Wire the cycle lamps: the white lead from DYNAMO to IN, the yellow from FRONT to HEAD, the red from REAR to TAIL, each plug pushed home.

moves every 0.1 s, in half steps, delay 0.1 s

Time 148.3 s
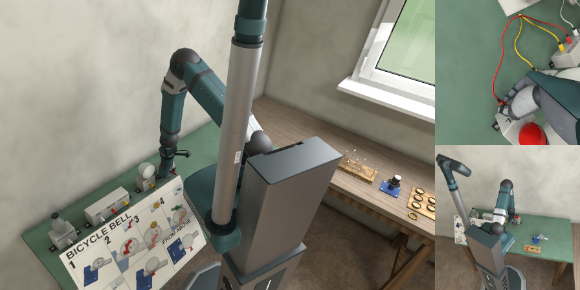C538 R466728485521577560451562438001t516535624i516556625m507545563e483584458

Rt502528488i505474487
R495500506t502532484i506470483
R491500509
R488500512t502532485
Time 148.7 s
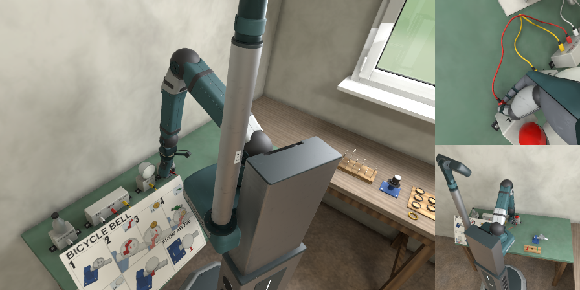C538 R466728485521577560451562438000t516535624i517556625m507545563e483584459

R484500515
R482500516
hold
hold
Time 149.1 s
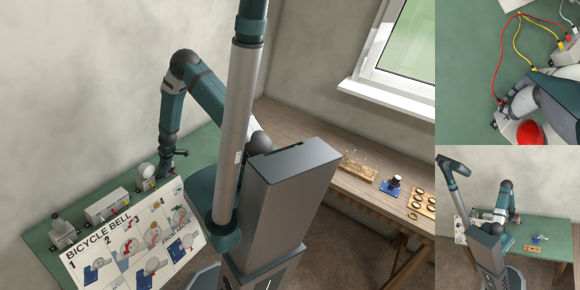C538 R465728486522577560451562438000t517535624i517556625m507545563e482585459

R495500506
R499500502
R501498498
R504498497
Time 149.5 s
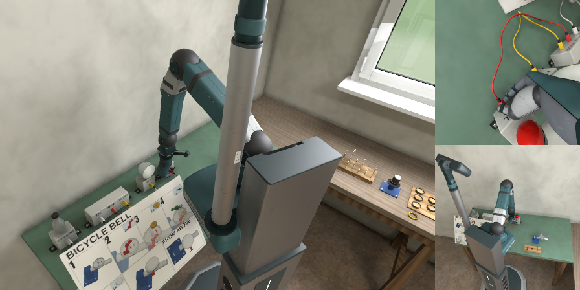C538 R465728486521577560451562438000t516535624i517556625m507545563e482584459

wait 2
R501500498
hold
Rt502529487i505472485
Rt501522491i504479490m500501499
Rt500514496i502486495
Rt500505499i501495499m500500499
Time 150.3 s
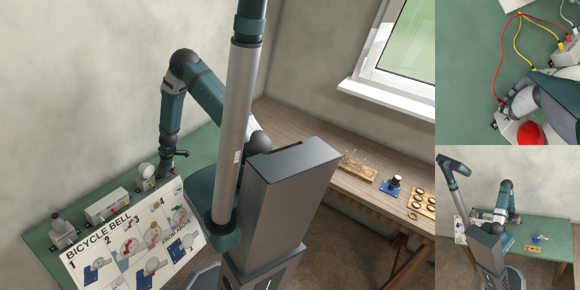C538 R465728486521577560451562438001t515535624i516556625m507545562e482584459

Rt500499500i500501500m500499501
Rt500498500i500503500
Rt500496499i500504499
Rt501490499i500512499m500501503
Rt500491500i499511500m500499504
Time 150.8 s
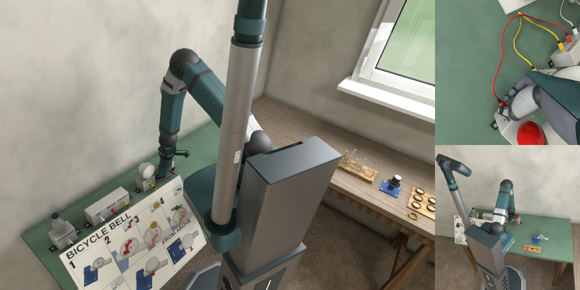C538 R465728485521577560451562438006t515531624i516559625m507545563e482584459

Rt500494500m499499508
Rm499499508
hold
Rm500500502
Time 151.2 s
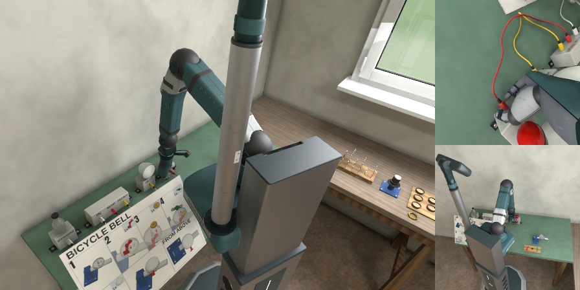C538 R465728485521577560451562438018t515524624i515570625m506543572e482584459

Rm500500502
R501498498
R498492495500498500500
R497484488500496500500
R496468476500494500500
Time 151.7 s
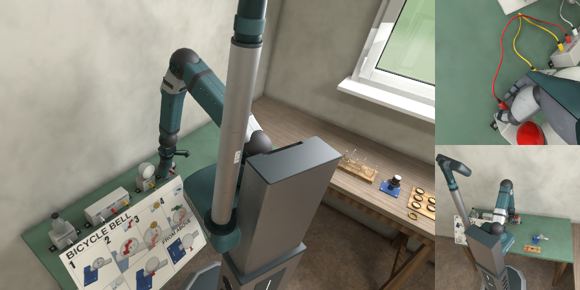C538 R465727485520577561452562438018t515524624i515570625m506543574e483582457

R499452464500490500500
R508436455502488501500
R517426450502488501500
R511420457500490500500
